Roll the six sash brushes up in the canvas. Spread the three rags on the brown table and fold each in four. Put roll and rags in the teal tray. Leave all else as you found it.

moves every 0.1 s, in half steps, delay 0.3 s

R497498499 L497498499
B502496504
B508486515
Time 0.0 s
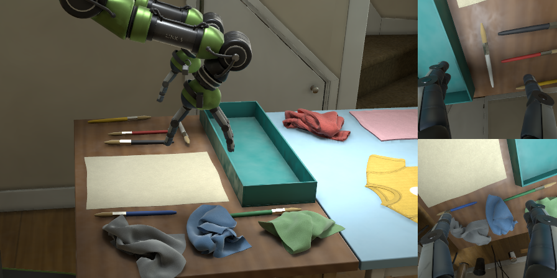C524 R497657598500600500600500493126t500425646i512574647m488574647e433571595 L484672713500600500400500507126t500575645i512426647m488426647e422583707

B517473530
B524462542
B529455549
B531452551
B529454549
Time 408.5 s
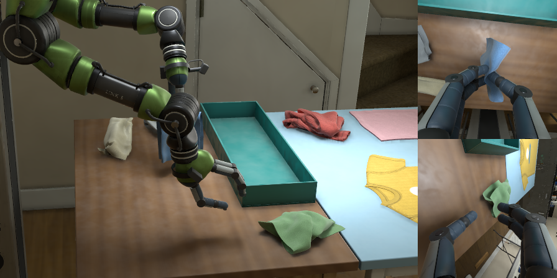C524 R516677569573567514567426504036t500473645i512526647m488526647e409590572 L483660651508600501519500402000t500509645i512494647m488495646e391590680

hold
hold
hold
hold
hold
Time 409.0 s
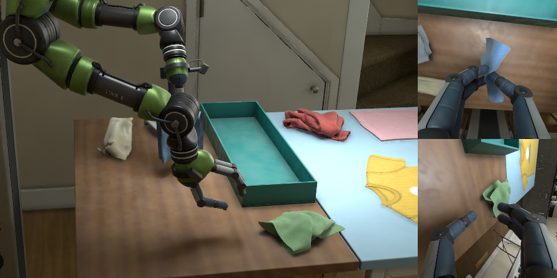C524 R516677569573567514567426504036t500473645i512526647m488526647e409590572 L483660651508600501519500402000t500509645i512494647m488495646e391590680

hold
hold
hold
hold
hold
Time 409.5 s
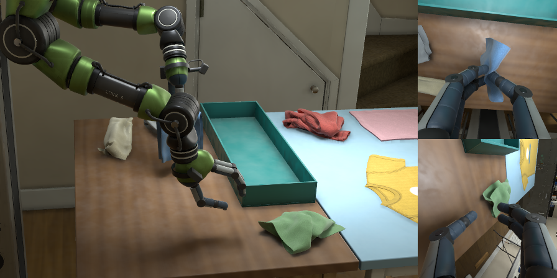C524 R516677569573567514567426504036t500473645i512526647m488526647e409590572 L483660651508600501519500402000t500509645i512494647m488495646e391590680

hold
hold
hold
hold
hold
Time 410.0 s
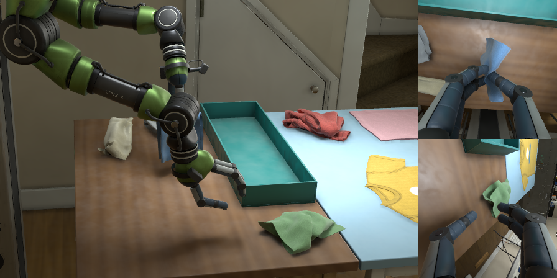C524 R516677569573567514567426504036t500473645i512526647m488526647e409590572 L483660651508600501519500402000t500509645i512494647m488495646e391590680

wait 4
L497500511
L495498524
L493498541
L492498555502500499500
L490498563
L489498566503500498500
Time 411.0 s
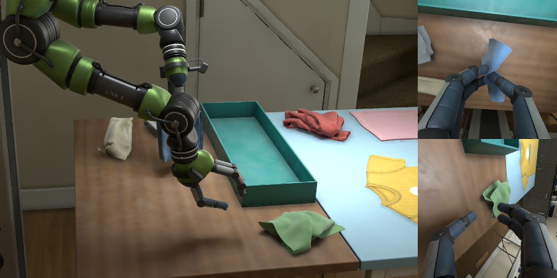C524 R516677569573567514567426504036t500473645i512526647m488526647e409590572 L483659654508600501519500402000t500509645i512494647m488495646e390590680

L489498566503500498500
L488500564503500498500
L488500564506500499500
L490500563
L490500563506498499500
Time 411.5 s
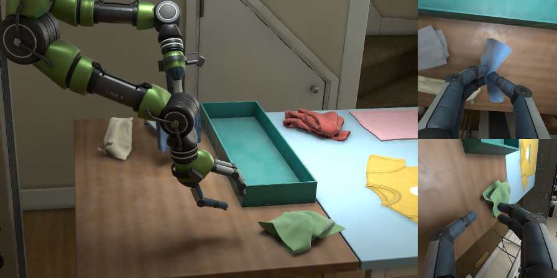C524 R516677569573567514567426504036t500473645i512526647m488526647e409590572 L481659669510599503519501402000t500509645i512494647m488495646e387590676

L491502565506498499500
L488504564509498500500
L488504564509500500500
L490508563511500499500
L490512560512500500500
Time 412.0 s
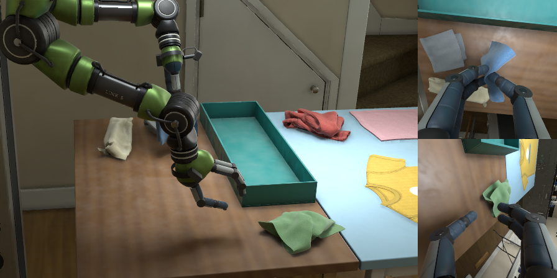C524 R516677569573567514567426504036t500473645i512526647m488526647e409590572 L478660683511599507520505402000t500508645i512494647m488495646e387590673

L492518546512498500500
L493518529512498500500
L496514514
hold
hold
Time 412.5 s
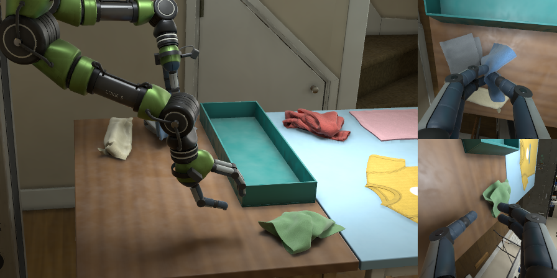C524 R516677569573567514567426504036t500473645i512526647m488526647e409590572 L477663695511598515521512403000t500508645i512494647m488495646e389590672

L497500499
L499504494503500501500
L500510488
L503518480506498503500
L503526477508498502500
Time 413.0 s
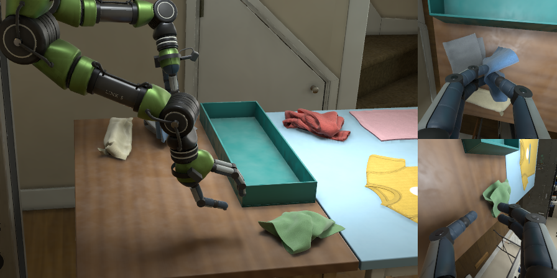C524 R516677569573567514567426504036t500473645i512526647m488526647e409590572 L477664696511598517521514403000t500508645i512494647m488495646e389590672

L503530473509498504500
L503530473508500502500
L504528470506500503500
L504528470506500503500
L504528470506500503500
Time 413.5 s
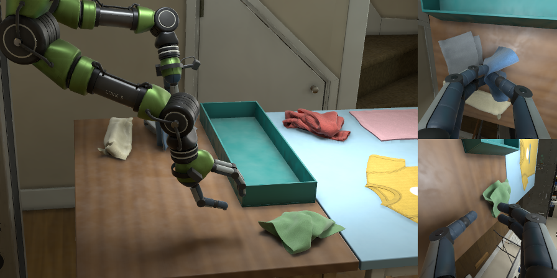C524 R516677569573567514567426504036t500473645i512526647m488526647e409590572 L478670691508597523521521405000t500508645i512494647m488495646e389590674

L505528472506500503500
L505528472506500503500
L504528470506498503500
L504528470505498502500
L506528469505498502500
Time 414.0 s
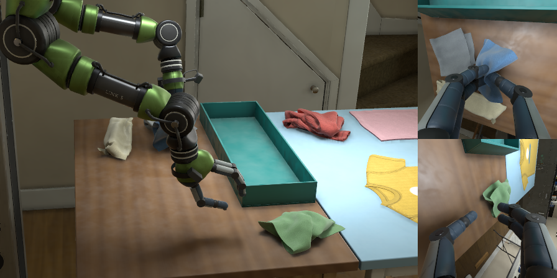C524 R516677569573567514567426504036t500473645i512526647m488526647e409590572 L479676684505596528521526406000t500508645i512494647m488495646e391590677

L504528470505500502500
L504528470506500503500
L504526470
L507524468504500503500
L505524468505500504500
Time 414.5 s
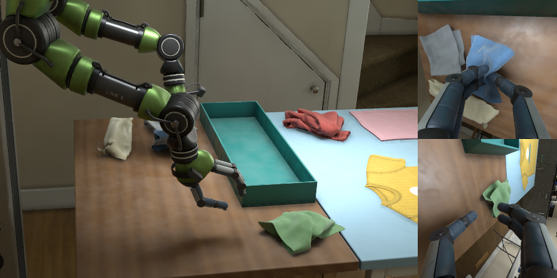C524 R516677569573567514567426504036t500473645i512526647m488526647e409590572 L480683678502594533521532408000t500508645i512494647m488495646e396591678

L505524468505500504500
L505524468504500503500
L505524468504500503500
L505522465504500503500
L505522465504498503500
